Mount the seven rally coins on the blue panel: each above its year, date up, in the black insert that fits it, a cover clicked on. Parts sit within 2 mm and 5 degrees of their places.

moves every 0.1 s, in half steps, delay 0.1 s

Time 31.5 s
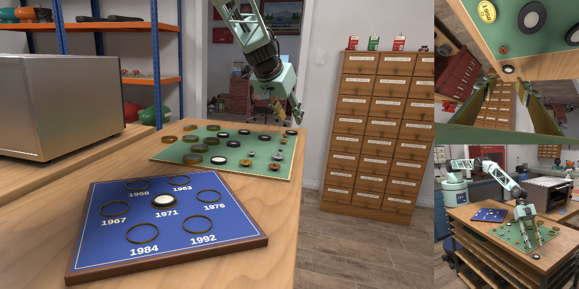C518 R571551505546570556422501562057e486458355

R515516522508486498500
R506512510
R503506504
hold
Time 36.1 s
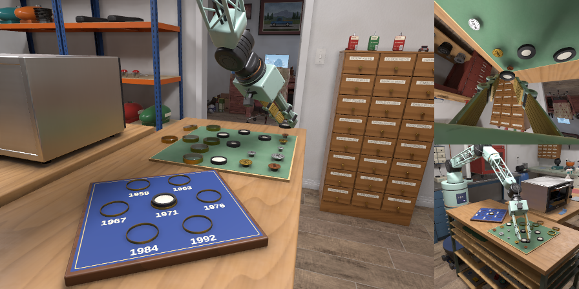C518 R557548478560566546440498580044e473418351

R441502379493544501500
R442502377493544501500
R440500376494544499500
R440500376494546499500
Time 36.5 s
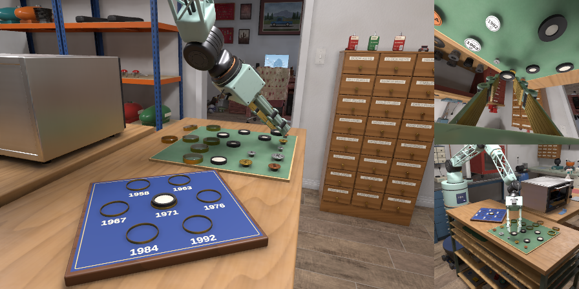C518 R546548457568566532460498592044e464409350

R440502376493546501500
R442502377495546502500
R439500378495544502500
R439500378493544501500
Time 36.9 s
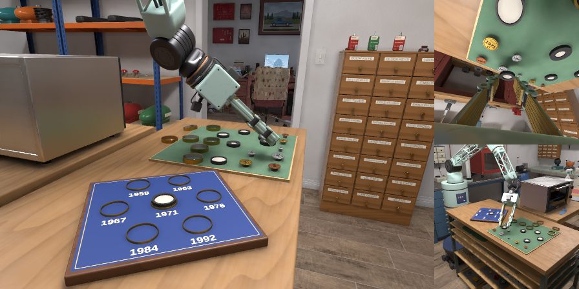C518 R532548429574567510490497599044e452399349

R437502377493546501500
R437502377495546502500
R436502379495546502500
R436500379495544502500
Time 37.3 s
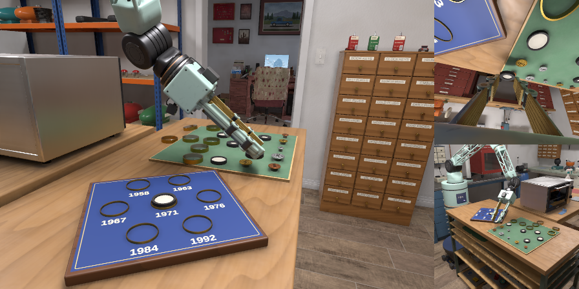C518 R521548407574567491514497599044e446395348

R437502377495544502500
R437502377495544502500
R436502379495546502500
R436504379494546503500
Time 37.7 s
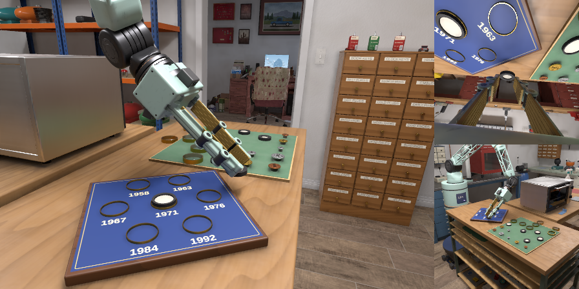C518 R509548382569567472540497592044e441390346

R440510385494542503500
R446514395494538503500
R455518416496532503500
R470518443496524503500
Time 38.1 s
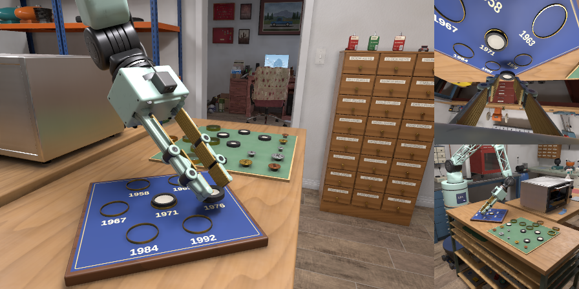C518 R495550357558567453564498577044e439387345

R482516467496516503500
R492514486
R497510496
R498504499
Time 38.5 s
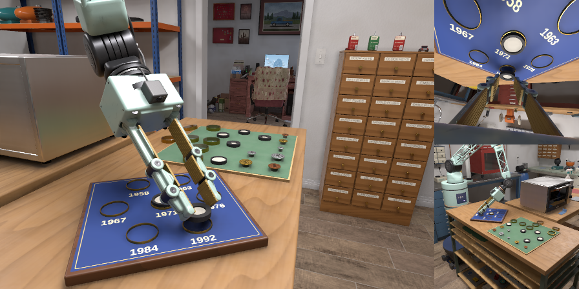C518 R492553350553567447571500571044e440390346

hold
hold
hold
R500500500500502500500
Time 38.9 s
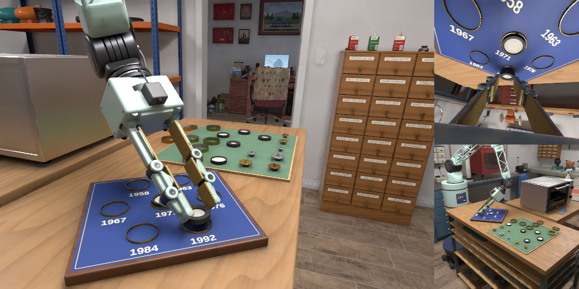C518 R492553350552567447571500571044e440389346

hold
hold
hold
hold
R500506500501500498500
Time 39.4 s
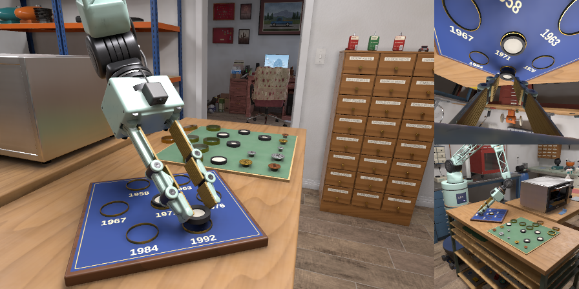C518 R492553350552567447571500570044e441390346

R500512500502500496500
R500514500
R500512500
R500510500
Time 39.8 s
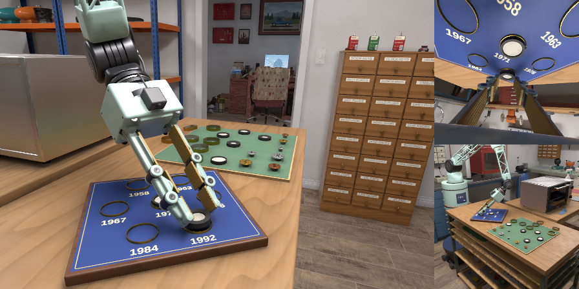C518 R492555350553566447572498570044e440391347

R500508500
R500504500
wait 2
R500502500501500498510
R500502500501500498508
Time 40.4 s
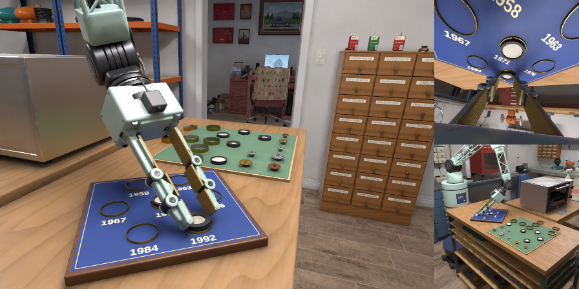C518 R492557350553567447571498570044e440392348

R500502500500500500500
hold
hold
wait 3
R500490500
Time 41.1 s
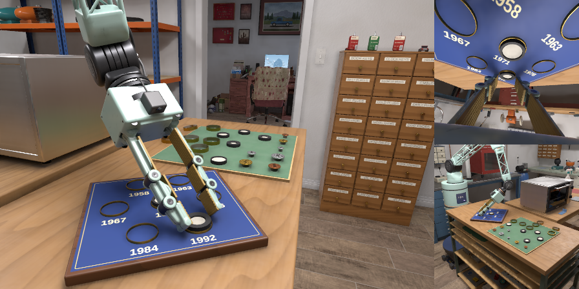C518 R492557350553566447571498570053e440393348

R501482503
R502470508502498501500
R506466519502494501504
R509466542502488501500
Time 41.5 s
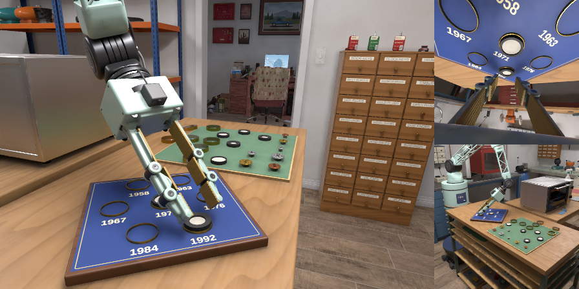C518 R492553351553567449571498571053e440390346

R515476568501480503500
R522488594503472504500
R526496610504468505500
R528500620506464506500
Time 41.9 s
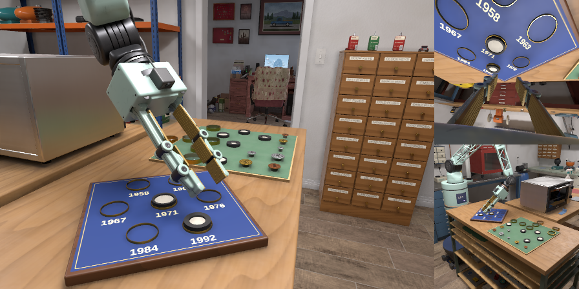C518 R496548366558569458559499580057e439387344

R530502624505462507500
R529500625505460507500
R530502628508460507500
R529502625508460507500
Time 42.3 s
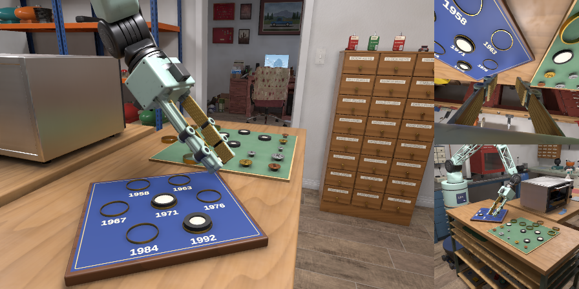C518 R503548395563574476535501594057e440390347

R529500625507460508500
R530500628507458508500
R531502626505458507500
R530502624505460507500
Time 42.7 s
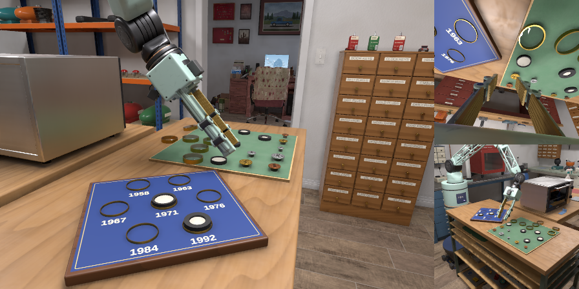C518 R508548420562578493510501599057e443395349

R529502625505460507500
R528500627507460508500
R531500626505458507500
R533500627504458509500
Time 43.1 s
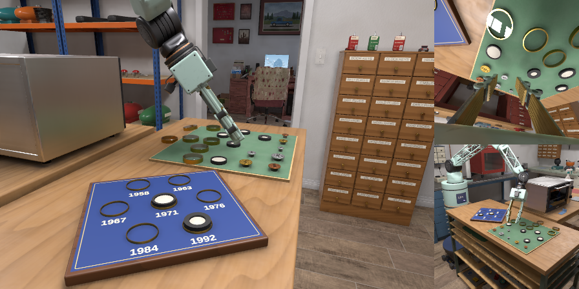C518 R514548446557582508484502599057e448402351

R531500626504460509500
R530500628505460507500
R531502626503460506500
R531502622503460506500
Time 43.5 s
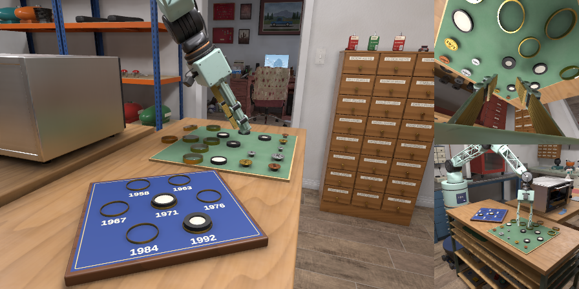C518 R520548471548586519459502591057e456416356

R530504617503462506500
R527508601504468505500
R521510587505474503500
R518512571506478501500
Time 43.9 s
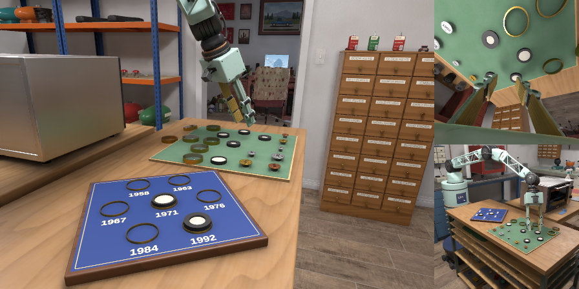C518 R524549490539588526442502582057e461433360

R515510556504482500500
R512512541504488500500
R507512524
hold
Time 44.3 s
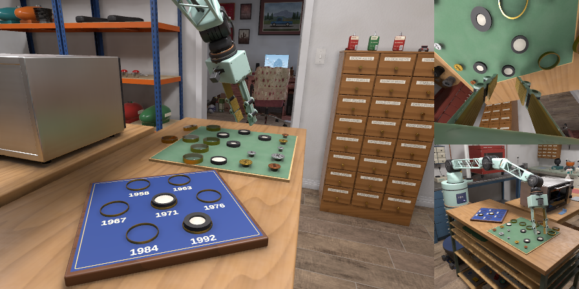C518 R526551500535589530434501575057e464453363

R502504505503498499500
hold
hold
hold
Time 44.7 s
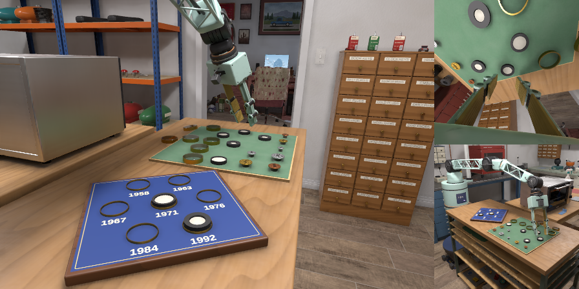C518 R527551500535589531433500574057e465455363

hold
hold
hold
R500508500
R500518500
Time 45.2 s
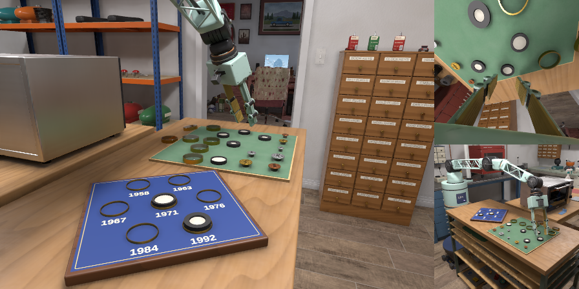C518 R527551500535588531433500574057e465454363

R502528501
R502530501
R502526501
R500518500
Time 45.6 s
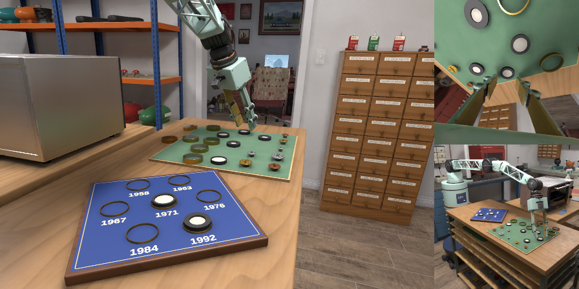C518 R527557501535589531433500574057e465459363

R500510500
R500506500
hold
hold
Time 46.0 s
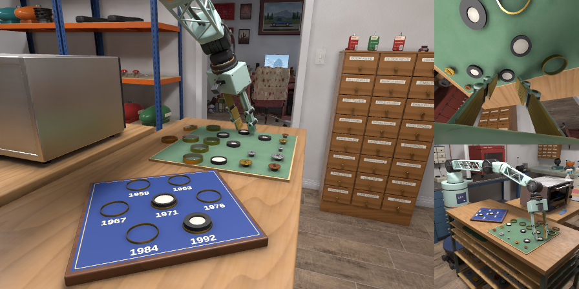C518 R527559501535588531433500574057e465460363

R498500499500500500483
hold
R500500500
hold
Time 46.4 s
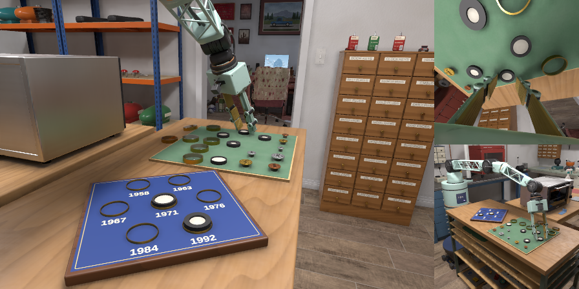C518 R527559500535588531433500574057e465460363

hold
hold
hold
hold
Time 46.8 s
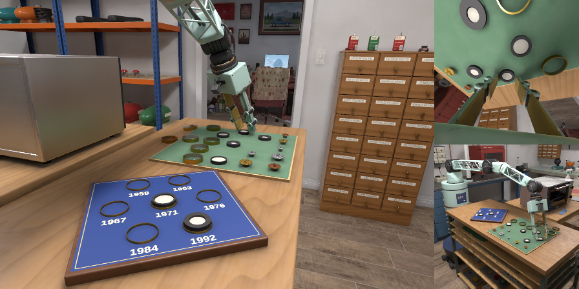C518 R527559501535588531433500574045e465460363

hold
hold
R500500500500500500493
R500500500500500500504
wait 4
R500490500
R499478497
R496462491500502500500
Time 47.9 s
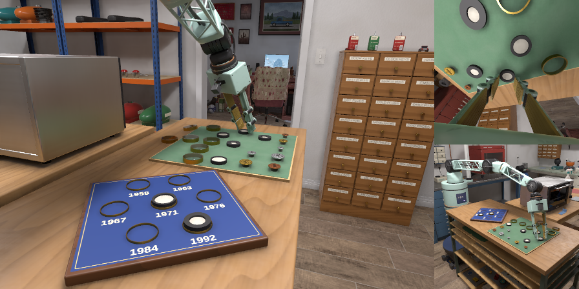C518 R527558501535588531433500574044e465459363

R489454483500504500500
R477458462500510500500
R467468443497516501500
R455480423497522501500
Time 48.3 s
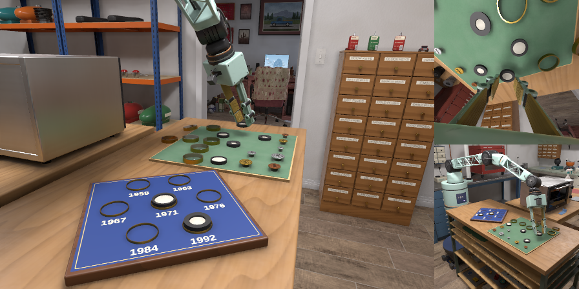C518 R524550495537587531437499577044e463443361

R449492413495526502500
R444500403495528502500
R438500393494530503500
R435502385494534503500
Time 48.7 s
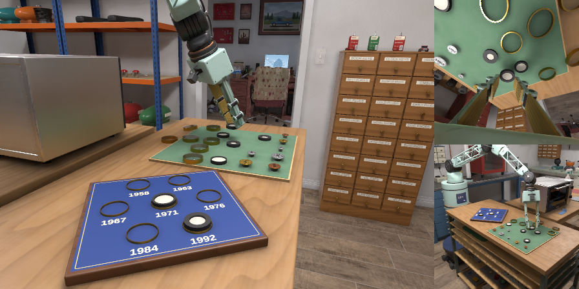C518 R511549474542587525453497588044e454413355

R435498382492536502500
R434500384492536502500
R434502384492536502500
R434500384493536501500
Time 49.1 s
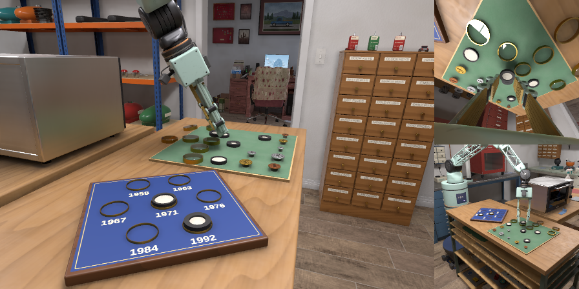C518 R499548453545588517471497596044e446400351

R434502384493536501500
R434500384493536501500
R434500384492536502500
R434502384492536502500
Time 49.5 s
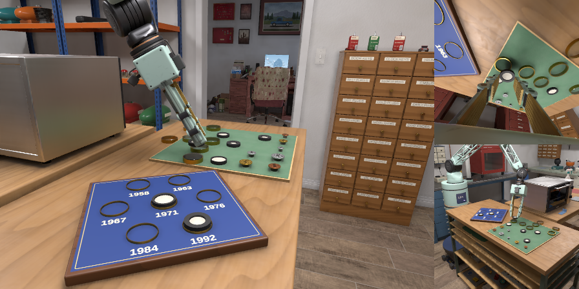C518 R485548429548588506494497600044e437388346

R434502384494536503500
R433502386495534502500
R433504386495536502500
R436508392495534502500
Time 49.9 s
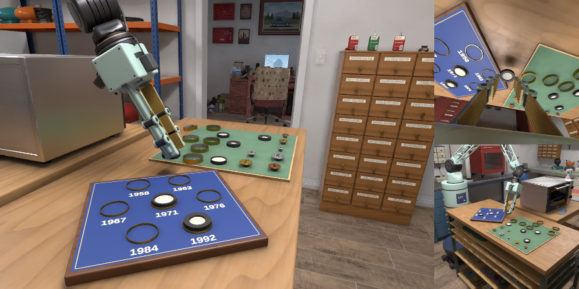C518 R471548405547588495516497599044e429379341

R444514403494530503500
R454516422494526503500
R468518446494520503500
R482514470495512502500
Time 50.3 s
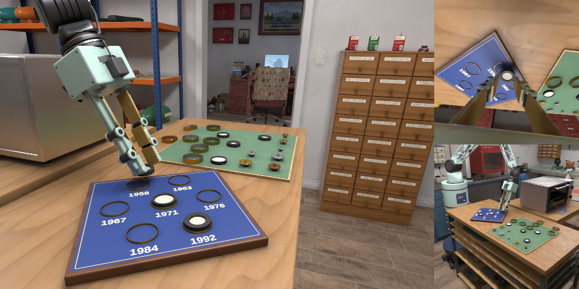C518 R460551386545588486535498594044e422375338

R492512489
R498508499
hold
hold
